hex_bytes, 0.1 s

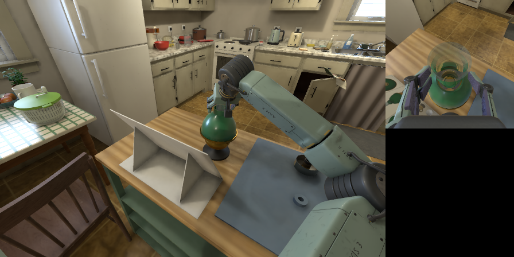R 115 318 598, 1 75 66, 100 0 -2, 80. Base. Head 29 35. Camera 1364, 0 58 81, 100 0 0

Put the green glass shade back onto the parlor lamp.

7D3802785800800800548800800800800800
